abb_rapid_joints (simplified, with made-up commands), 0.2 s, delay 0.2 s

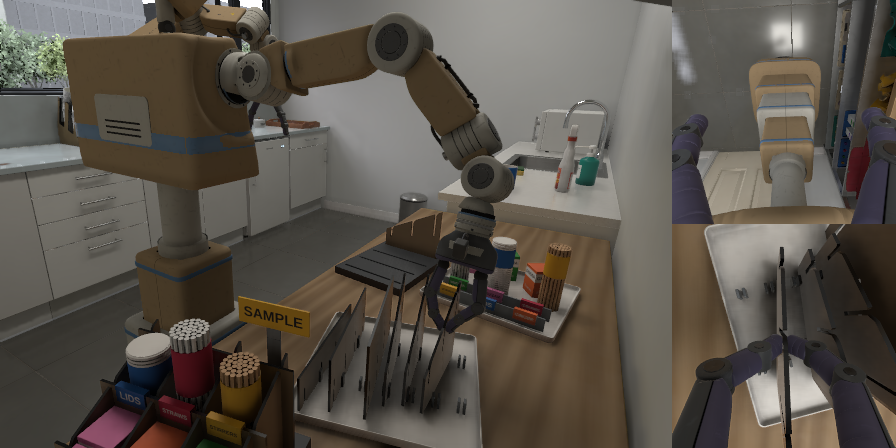R joints -10 107 -83 72 -20 38 -10, -70 -731 953, -33 7 -94, 1 100 7, 0, tips 0 -7 146, 0 7 147. L joints 129 -12 -106 78 -74 42 -89, 347 -5 1175, 0 0 -100, 0 -100 0, 126, tips 0 75 146, 0 -74 147. Torso joints 604. Base. Camera -652 -870 1309, 81 49 -32, 52 -85 3
T_ROB_R: MoveAbsJ [-9.9,107.4,-82.9,72.1,-20.1,37.8,-10.3], v10, fine, tool0;
T_ROB_R: g_MoveTo 0.0;
T_ROB_R: Set_thumb [0.0,-6.8,145.5];
T_ROB_R: Set_index [0.0,6.9,146.6];
T_ROB_L: MoveAbsJ [129.0,-12.3,-105.7,78.0,-73.8,41.9,-88.9], v10, fine, tool0;
T_ROB_L: g_MoveTo 126.1;
T_ROB_L: Set_thumb [0.0,74.6,146.0];
T_ROB_L: Set_index [0.0,-74.0,146.6];
Set_torso [603.8];
Set_base [0.0,0.0,0.0];

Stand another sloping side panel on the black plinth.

T_ROB_R: MoveAbsJ [-8.9,111.9,-84.4,75.0,-19.8,39.4,-10.6], v100, fine, tool0;
T_ROB_R: Set_thumb [0.0,22.3,126.5];
T_ROB_R: Set_index [0.0,-35.1,113.6];
T_ROB_L: MoveAbsJ [128.9,-12.3,-105.7,78.1,-73.8,41.8,-88.9], v10, fine, tool0;
Set_base [-0.1,0.1,0.0];
